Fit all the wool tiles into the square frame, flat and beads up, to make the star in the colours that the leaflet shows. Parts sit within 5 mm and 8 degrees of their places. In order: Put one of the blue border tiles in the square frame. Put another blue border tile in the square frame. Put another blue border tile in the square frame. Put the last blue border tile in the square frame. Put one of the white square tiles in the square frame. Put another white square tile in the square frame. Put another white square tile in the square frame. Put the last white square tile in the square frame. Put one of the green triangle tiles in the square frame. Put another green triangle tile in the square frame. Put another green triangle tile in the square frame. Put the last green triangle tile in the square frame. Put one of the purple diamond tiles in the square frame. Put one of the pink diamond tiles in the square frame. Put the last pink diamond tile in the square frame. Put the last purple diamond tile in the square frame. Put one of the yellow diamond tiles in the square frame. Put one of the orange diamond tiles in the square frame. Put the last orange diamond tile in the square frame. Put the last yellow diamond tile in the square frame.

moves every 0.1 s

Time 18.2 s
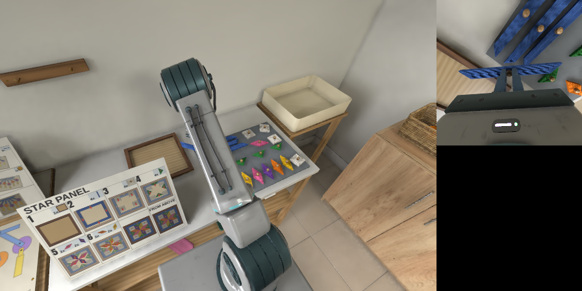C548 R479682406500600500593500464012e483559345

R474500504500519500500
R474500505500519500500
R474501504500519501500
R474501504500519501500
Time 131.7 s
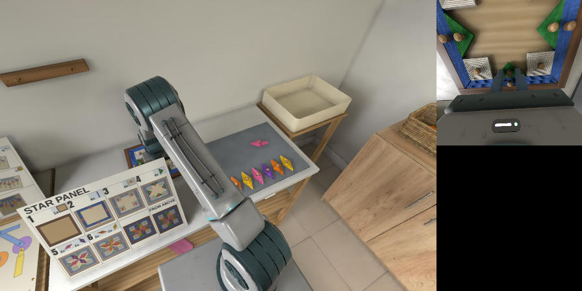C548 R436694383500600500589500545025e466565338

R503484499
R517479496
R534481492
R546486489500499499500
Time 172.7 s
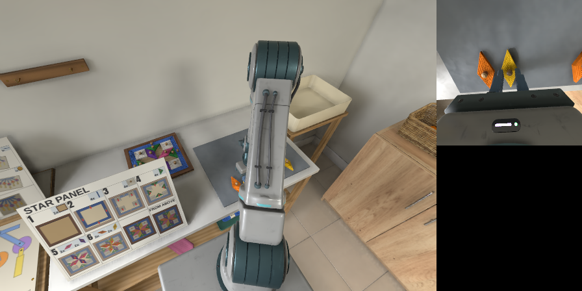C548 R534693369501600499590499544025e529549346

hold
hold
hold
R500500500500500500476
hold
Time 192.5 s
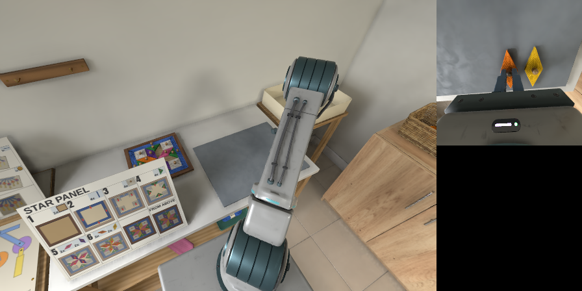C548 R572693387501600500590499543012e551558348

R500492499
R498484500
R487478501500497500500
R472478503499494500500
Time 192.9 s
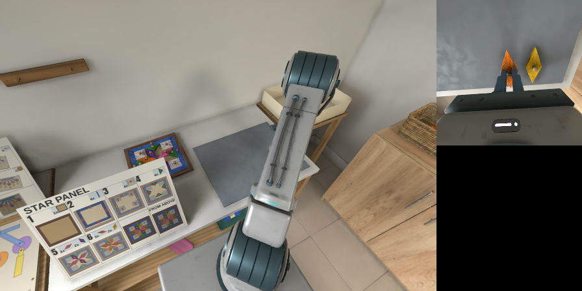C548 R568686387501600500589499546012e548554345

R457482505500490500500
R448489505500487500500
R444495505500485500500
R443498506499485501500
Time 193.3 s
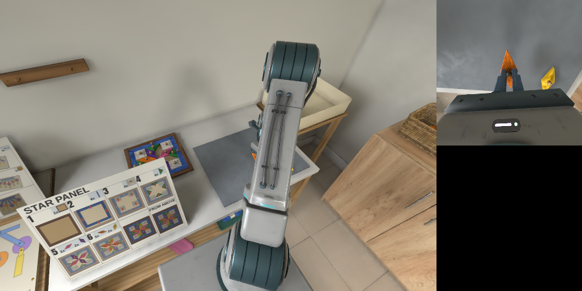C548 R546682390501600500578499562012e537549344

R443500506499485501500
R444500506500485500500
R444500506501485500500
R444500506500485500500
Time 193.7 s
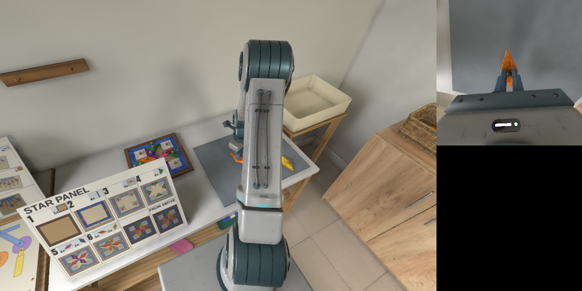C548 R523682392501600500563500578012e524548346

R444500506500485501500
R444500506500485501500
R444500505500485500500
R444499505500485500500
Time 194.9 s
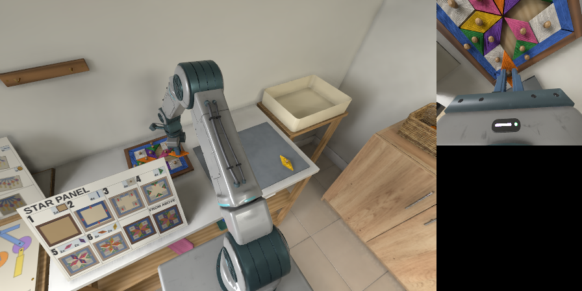C548 R452682400501600500502500600012e490560350

R455504504500489501500
R467506504501493501500
R482508502
R493509501500499500500
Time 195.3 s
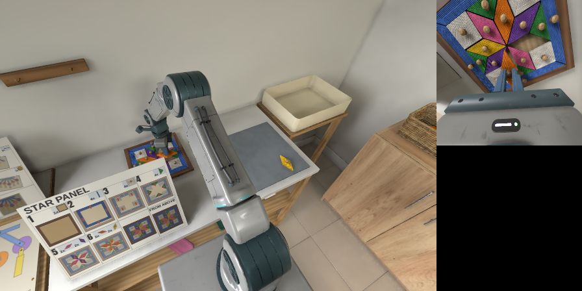C548 R440685401501600500493500600012e482567351

R500506500
R501502500
hold
hold
hold
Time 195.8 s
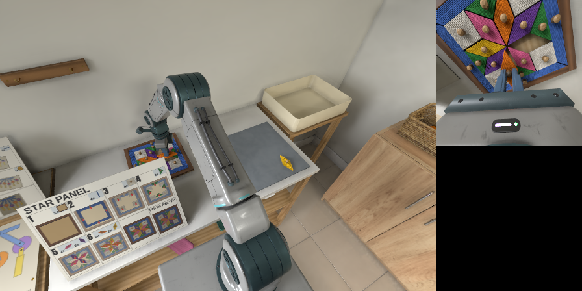C548 R440686401501600500493500600012e482568351

R500502500500505500500
R499504499501510500500
R499508499501508500500
R500510500
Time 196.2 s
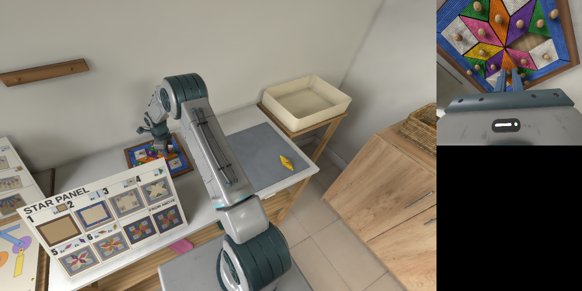C548 R440688401501600501502499600012e480569351

R500511500
R500510500
R500507500
R500506500
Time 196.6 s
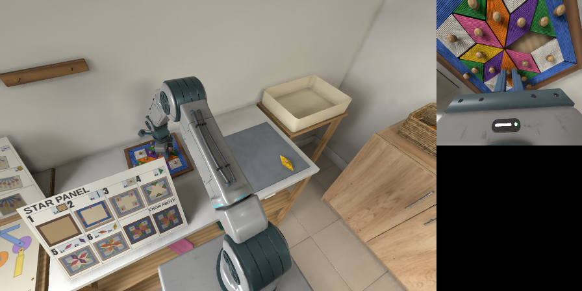C548 R440692401501600501503499600012e479572352

R500504500
R500503500
R500502500
hold
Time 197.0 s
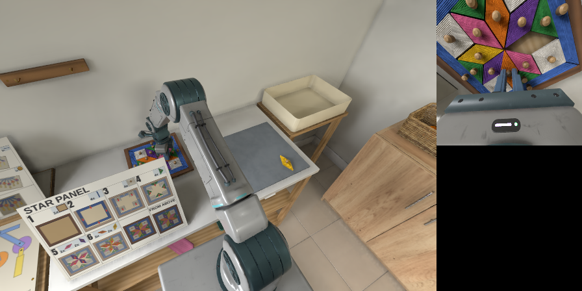C548 R439694401501600501502499600012e479573352

hold
R500500500500500500512
hold
hold
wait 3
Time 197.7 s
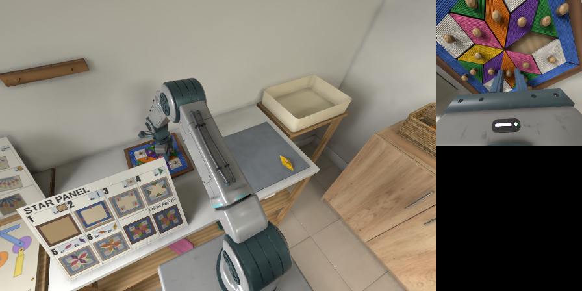C548 R439694401501600501502499600024e479573352

R500492500
R503484500
R516480499500503500500
R532481498500506500500
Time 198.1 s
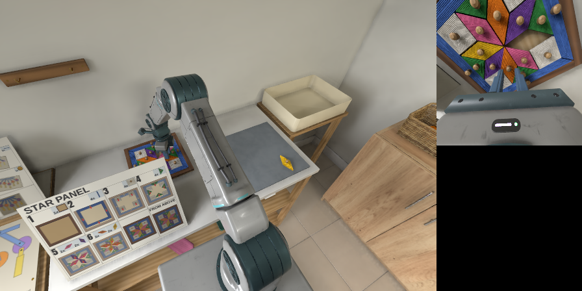C548 R442688401501600501504499600024e481568351

R545485498500509500500
R553491498499511500500
R556497498499512500500
R556499498500513500500
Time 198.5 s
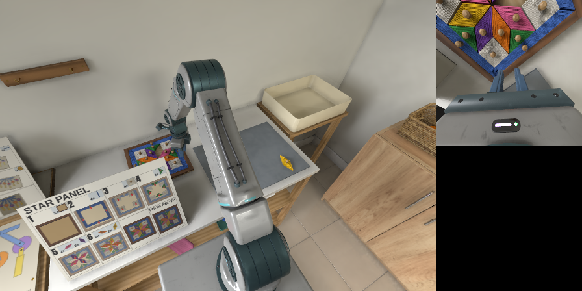C548 R463684400501600501519499598024e493559350

R555500497500513500500
R556500497500512500500
R557500498499512500500
R556500498499513500500
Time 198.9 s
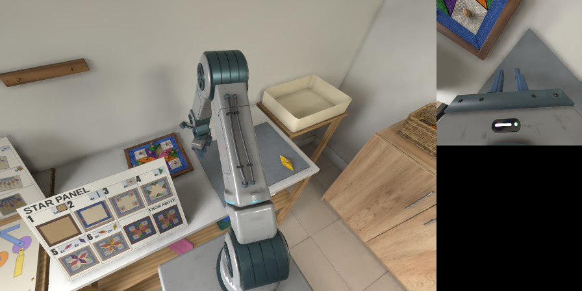C548 R486684399500600500537499593024e505554350

R555500498500513500500
R556500497500513499500
R557500497500513499500
R556500498500512500500
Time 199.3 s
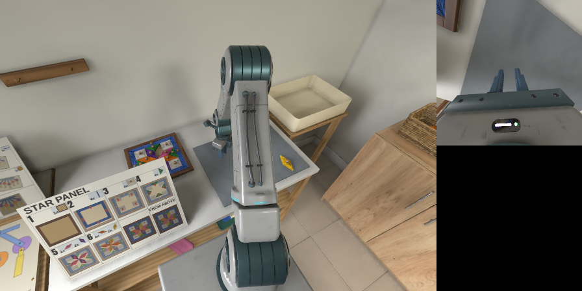C548 R510684397501600500554499584024e517552349

R555500498500512500500
R556500498499513500500
R556500497499513500500
R556500497500513500500
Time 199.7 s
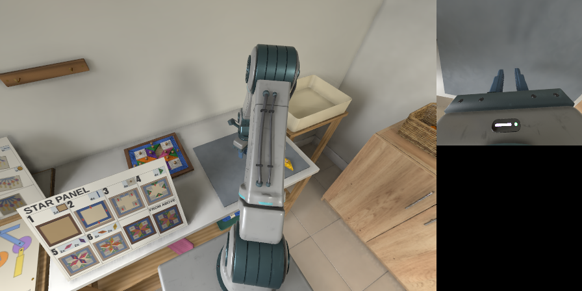C548 R534684396500600499569500573024e530552348

R556500497500512500500e526503497
R556500497500512500500
R556500498500513499500
R556500498500513499500
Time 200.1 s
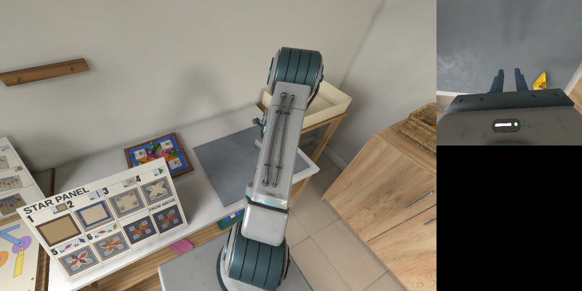C548 R557684395501600499581500559024e542553347

R556501498500513500500
R554502497500512500500
R545503497500509500500
R533505498500506500500
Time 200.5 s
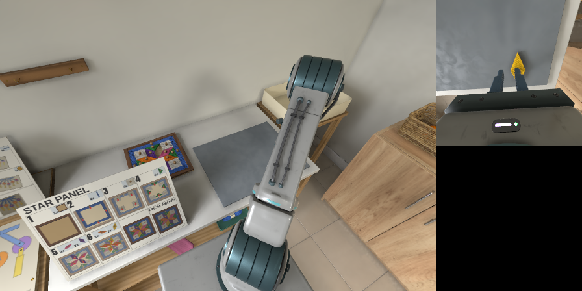C548 R579685394500600499590500544024e553557346

R519507499
R508508500
R501505500
R500501501500501499500
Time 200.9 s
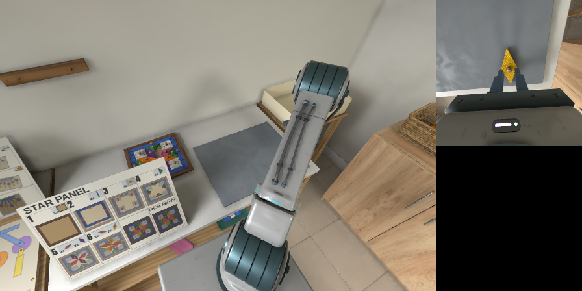C548 R584688394500600499591500542024e557560346

hold
R499500500500500500500
hold
hold
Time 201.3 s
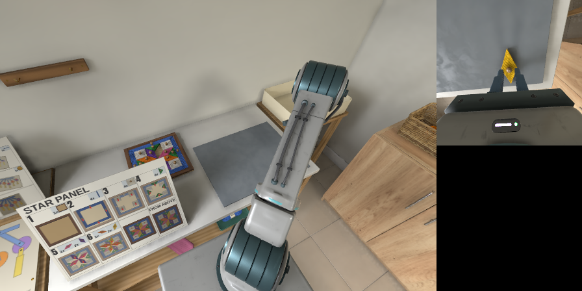C548 R584688394501600499591500542024e556560347

hold
R500506499500499500500
R500511498500498500500
R500513498500498500500
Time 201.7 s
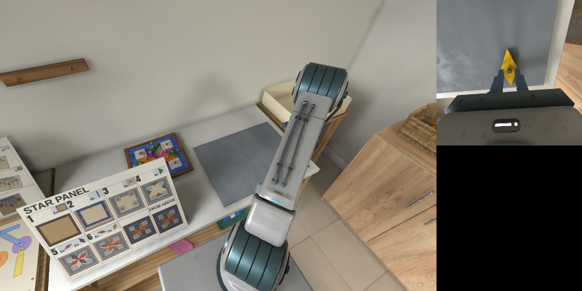C548 R584690393501600499590500543024e557561347

R500510499
R500506500
hold
hold
hold
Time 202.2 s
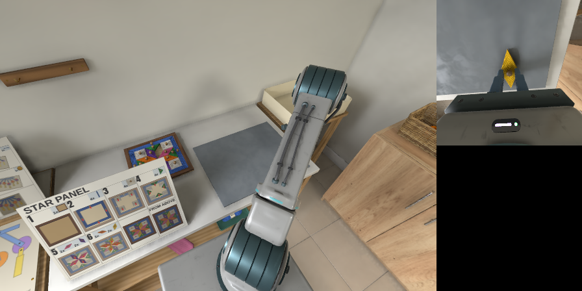C548 R584693393501600499590500544024e558563348

R500500500500500500476
hold
hold
hold
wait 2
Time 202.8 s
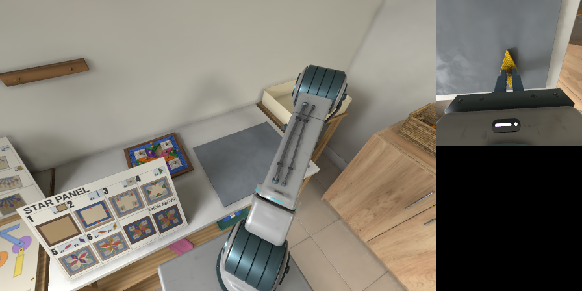C548 R584693393501600499590500544012e558563348

R500492500
R498484500
R486478501500501500500
R471478503
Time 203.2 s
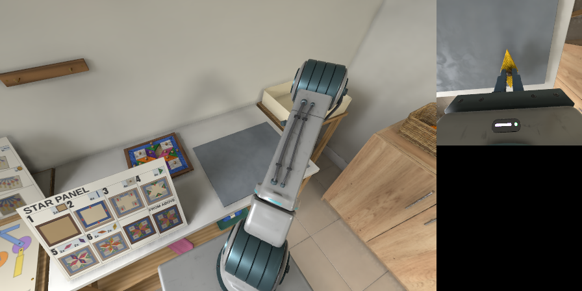C548 R580686394501600499590500543012e555559346

R456482506500502500500
R447489506500504500500
R443496506500504500500
R443499507500504500500
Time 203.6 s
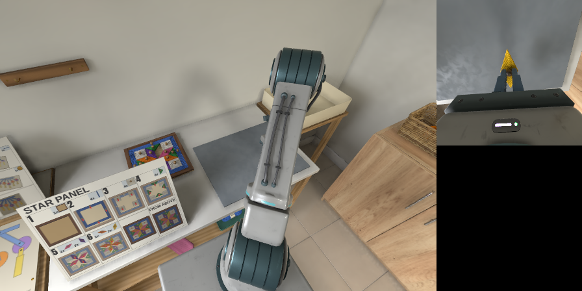C548 R558682396501600499592499539012e542553347

R443499507500504501500
R442499507500504501500
R443500507500504500500
R443501507500504500500
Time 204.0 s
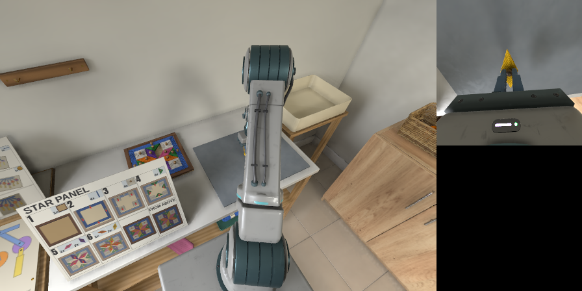C548 R534682399501600499594499533012e526552349

R443501506500504501500
R443500506500504501500
R443499507500504500500
R442500507500503500500
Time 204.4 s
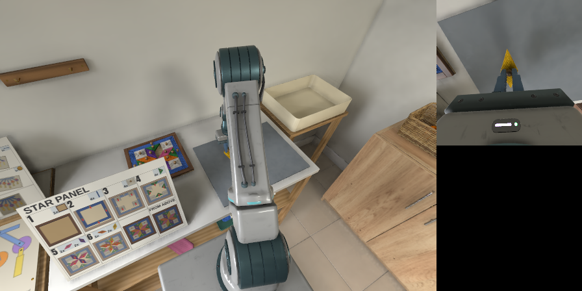C548 R510682402501600499596499527012e511553349

R443500507500503500500
R444500507500504501500
R443500506500504501500
R443500506500504500500
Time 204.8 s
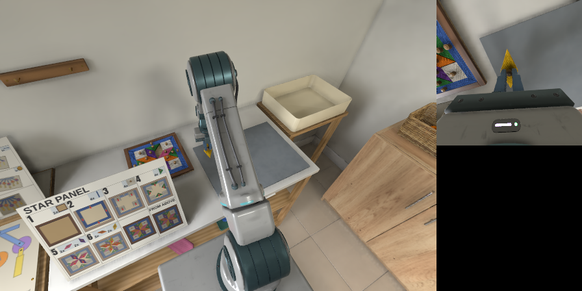C548 R486682405500600499598500522012e497556349

R443500506500504500500
R443500507501504500500
R444500507501504500500
R443500507500504501500
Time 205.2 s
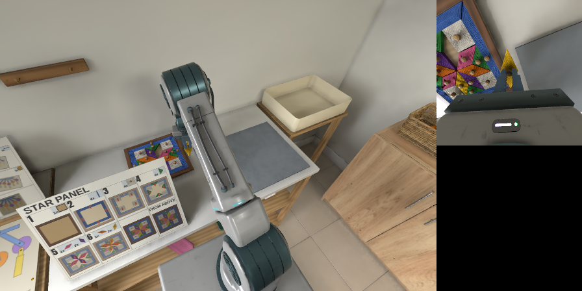C548 R462682408501600500599499516012e482562347

R443500507500504501500
R444500507500504500500
R444501506500504500500
R445503506500504501500
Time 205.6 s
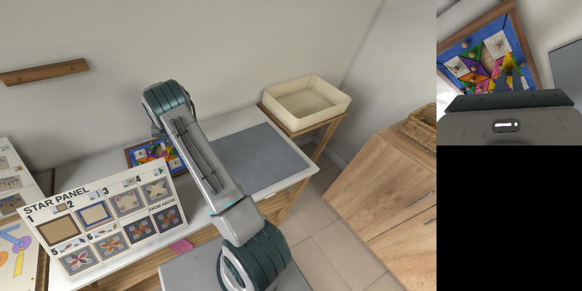C548 R438682411501600500599499510012e470572346

R454504506501503501500
R467506504
R482508502
R493509501
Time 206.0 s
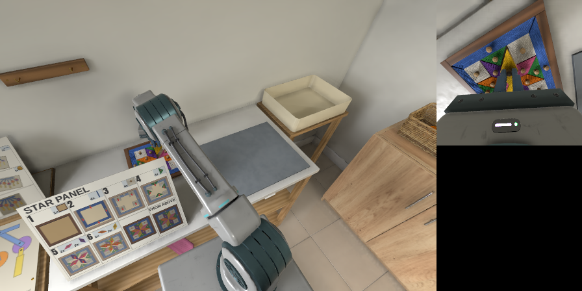C548 R426685413501600501600499508012e464582346

R499505501
R501502500
hold
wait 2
R500506500
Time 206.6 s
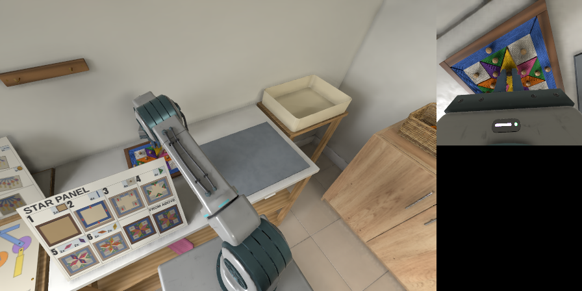C548 R426686413500600501600500508012e463583347

R500512500500501499500
R500514500
R500511500500500500500
R501508500
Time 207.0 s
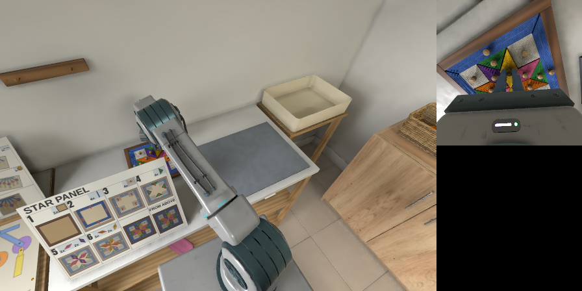C548 R426691413501600500600499508012e463586347

R500506500
R500504500
R500504500
hold
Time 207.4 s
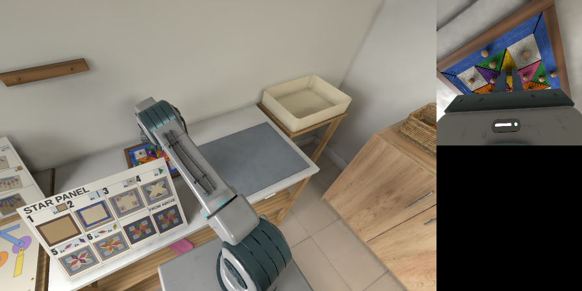C548 R426693413501600500600499508012e463588348

hold
R500501500500500500513
hold
hold
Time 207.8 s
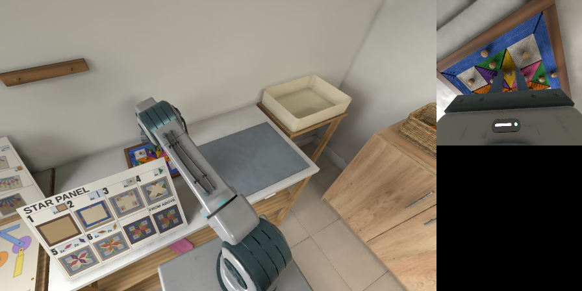C548 R426693413501600500600499508025e463588348

hold
hold
hold
R500493500
R500486500
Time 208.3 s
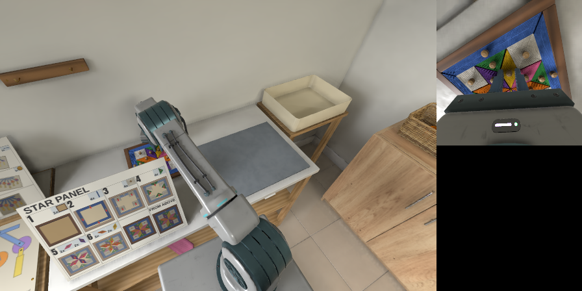C548 R426693413501600500600499508025e463587348

R500479500
R500477500
R500485500
R501494500
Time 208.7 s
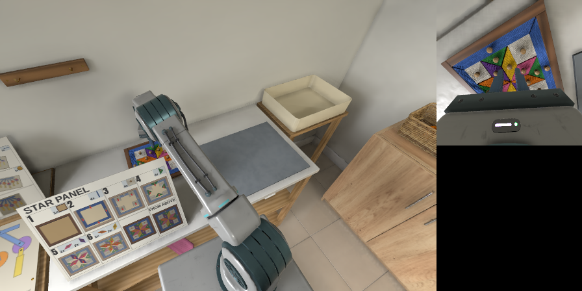C548 R426685413501600500600499508025e463582347

hold
R500500500
R500498499500500500540
R503490495500500500540
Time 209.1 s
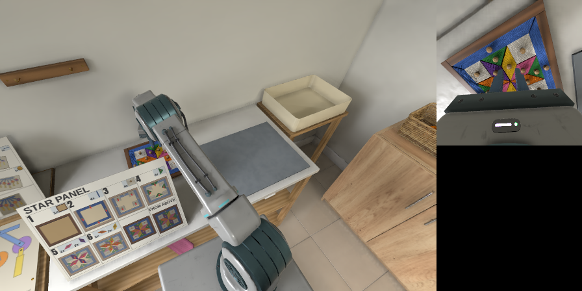C548 R426684413501600500600499508025e463582346

R507479490500500500540
R512470482500500500540
R517468476500500500540
R520469471500500500540
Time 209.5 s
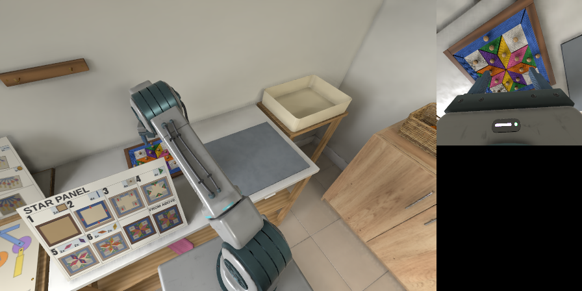C548 R431674406500600500600499507101e466568341

R522470469e510457474
R522472467e511460473
R522474467
R522477468
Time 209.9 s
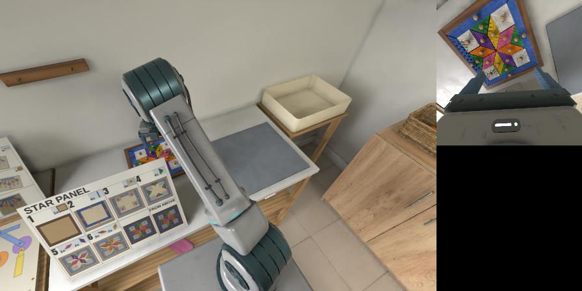C548 R440662392500600501600500507110e472550329

R521479472
R516485478
R511490485
R505495492
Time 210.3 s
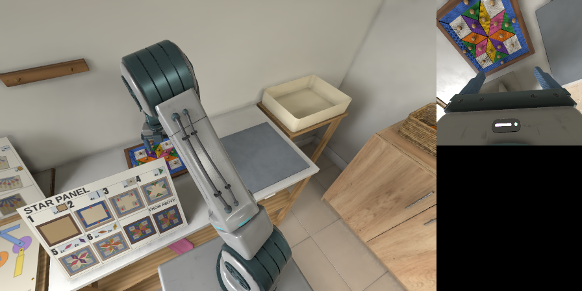C548 R447655383500600500600500507110e478541322

hold
R500500500500500499500
hold
hold
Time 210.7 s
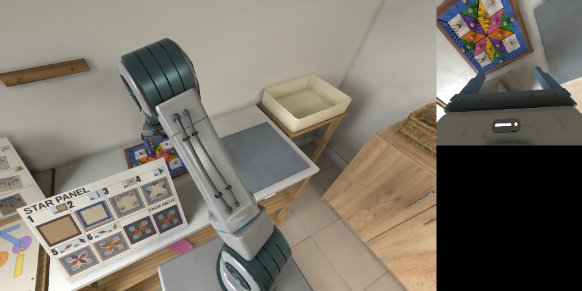C548 R447655382501600500600499507110e478540321

hold
hold
hold
hold
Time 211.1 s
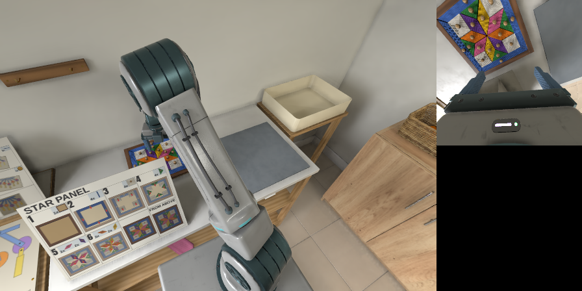C548 R447655382501600500600499507110e478540321

hold
hold
hold
hold
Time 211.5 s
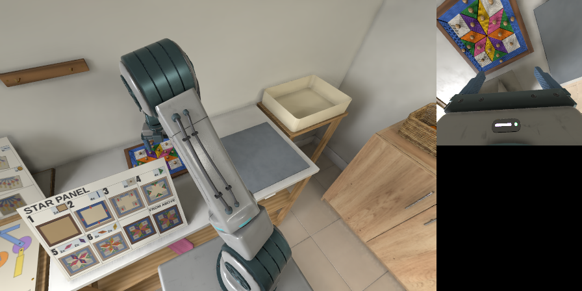C548 R447655382501600500600499507110e478540321

done
